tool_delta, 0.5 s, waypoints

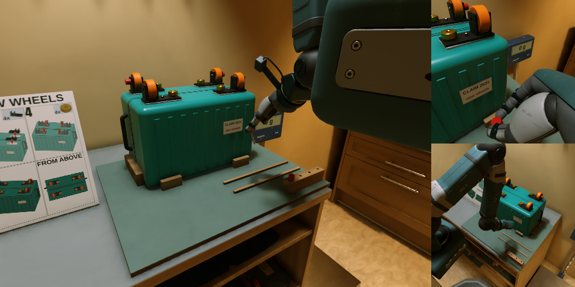R 95 215 591, -59 79 18, 41 10 91, 2, tips 15 35 125, 15 61 125, 7 45 62. Base. Camera 399, 0 41 91, 100 -1 0

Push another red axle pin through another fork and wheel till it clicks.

R614437507535460472498t500510497i501491497m500500500 B500500500
